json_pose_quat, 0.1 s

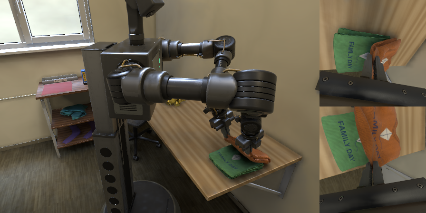R 555 -100 137, 19 32 -93, 77 53 34, 5. L 478 11 137, 37 7 -93, 77 53 35, 6. Base. Camera 274 -857 723, -13 88 -45, 99 14 -1
{"right": {"position": [0.555, -0.100, 0.137], "rotation": [0.016, 0.445, 0.876, 0.188], "gripper": 0.005}, "left": {"position": [0.478, 0.011, 0.137], "rotation": [0.149, 0.468, 0.863, 0.119], "gripper": 0.006}, "base": [0.000, 0.000, 0.000]}

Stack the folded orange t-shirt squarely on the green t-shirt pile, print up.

{"right": {"position": [0.542, -0.109, 0.123], "rotation": [0.023, 0.443, 0.875, 0.195], "gripper": 0.000}, "left": {"position": [0.465, 0.003, 0.123], "rotation": [0.160, 0.470, 0.859, 0.127], "gripper": 0.004}}
